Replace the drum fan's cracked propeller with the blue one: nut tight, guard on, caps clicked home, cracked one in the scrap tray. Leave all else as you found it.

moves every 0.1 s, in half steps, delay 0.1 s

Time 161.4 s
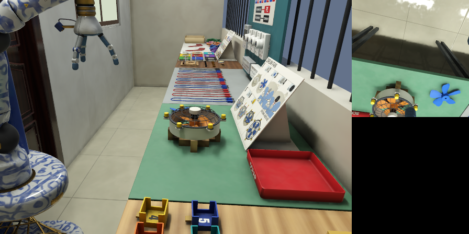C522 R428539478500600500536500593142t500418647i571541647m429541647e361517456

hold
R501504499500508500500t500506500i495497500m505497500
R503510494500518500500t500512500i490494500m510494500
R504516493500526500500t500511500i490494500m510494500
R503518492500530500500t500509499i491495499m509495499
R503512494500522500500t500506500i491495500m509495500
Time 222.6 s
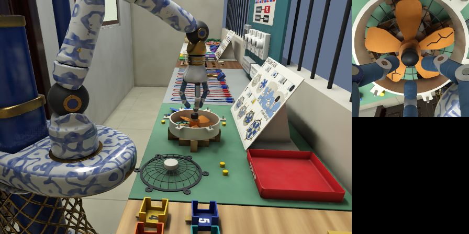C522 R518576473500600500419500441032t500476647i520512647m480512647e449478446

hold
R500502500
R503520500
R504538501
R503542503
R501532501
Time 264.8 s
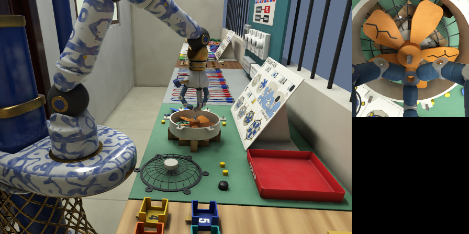C522 R520578475500600500484500599017t500484632i514508632m486508632e460481434

R536496585
R537506592
R540516595
R540526595
R540532592
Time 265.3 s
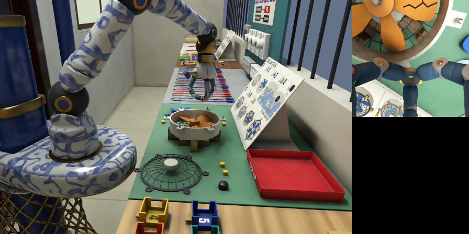C522 R530579498499600499484501599017t500484632i514508632m486508632e476493446

R539536591
R537544589
R536554585
R533564577
R530572568
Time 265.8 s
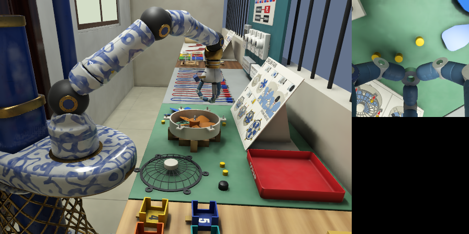C522 R540591521499600499484501599017t500484632i514508632m486508632e488513465

R522578551
R517580534
R508566517
R503548506
R500524500i494495495m506498497
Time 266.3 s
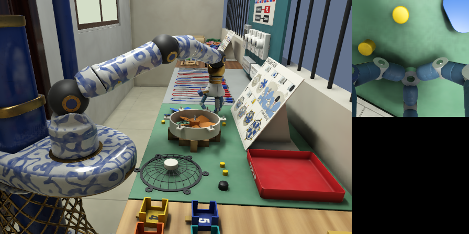C522 R544610531499600499484501599017t500484632i514508632m486508632e491528473

R501508499
hold
hold
Rt500503498i495497497m504498498
Rt500501499i498499499m502499499
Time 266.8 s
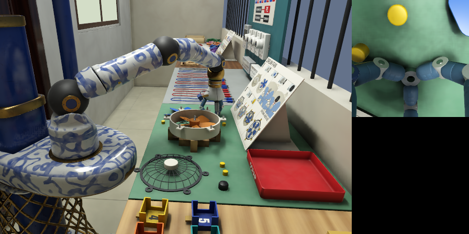C522 R544611531500600500484500599017t500484632i515508632m486509632e491528473

Rt500499500i500501500m499500500
Rt500499500i501501500m499501500
Rt500498500i502501500m498501500
Rt500497500i502501500m498501500
Rt500495500i504502500m496502500
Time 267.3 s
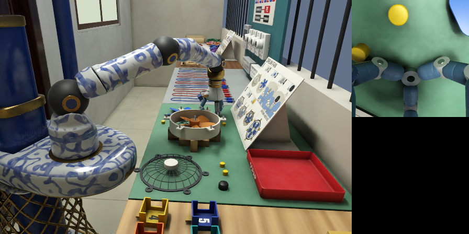C522 R544611531500600500484500599020t500482632i516509632m485509632e491528473

Rt500495500i504502500m496503500
Ri504502500m496503500
Rt500497500m497502500
R500498500t500498501m498501501
R500480500t500499501
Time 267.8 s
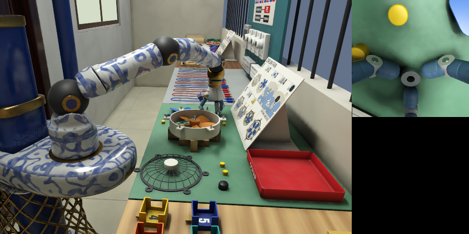C522 R544612531500600500484500599030t500477631i520511631m481512631e491528473

R499456499t500497501i503502501m497501501
R494428489500502500500t500494500i505503501m494503500
R490414476i505503501
R481412457500502500500m496502500
R474420439500502500500
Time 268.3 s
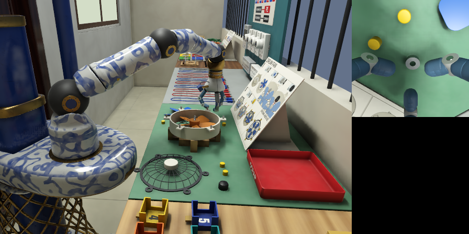C522 R543596528501600500485500599042t500471632i525514632m475515632e488516467

R468432425
R465442416500504503500i500501500
R463454411
R461460406
R460470405499502501500
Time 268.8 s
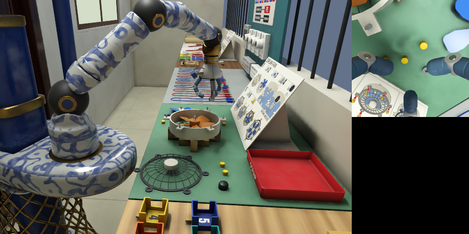C522 R534580507501600501487499599044t500470632i526515632m474515632e477494449

R460476402499504501500
R459486401
R459494401
R463506411499502501500
R468518422
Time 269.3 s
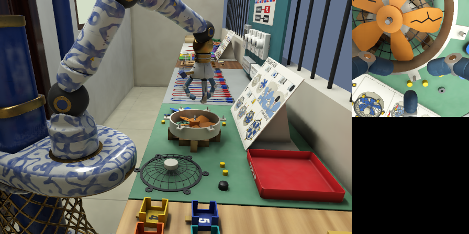C522 R523576482501600501489499599044t500470632i526515632m474515632e461481436

R479530447499502501500
R489536474
R497528491
R500510497499500501500
R500500500
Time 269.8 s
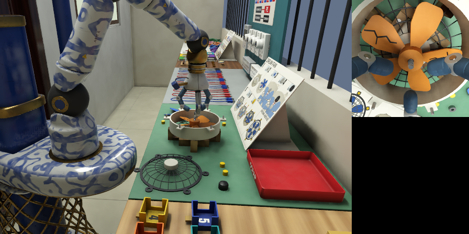C522 R519583473500600500490500599044t500470632i526515632m474515632e459481434

hold
R500502500
R500522500500492500500
R500544503500484500500
R500548503
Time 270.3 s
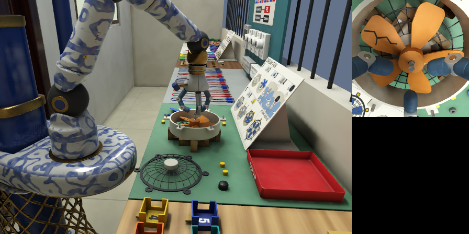C522 R519586473500600500486500599044t500470632i526515632m474515632e462482434

R499538501500496500500
R497520500
R500508500
R500500500
Ri498499500m501499500
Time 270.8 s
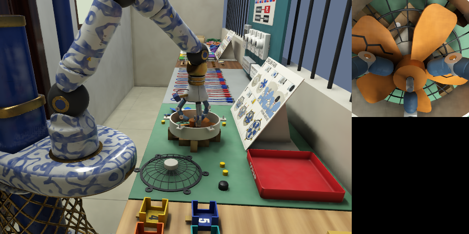C522 R519593473500600500482500598044t500470632i526515632m474515632e465484434

Rt500503500i496497500m504498500
hold
Rt500506500i496497500m504498500
Ri496498500m504498500
Ri496498500m504498500
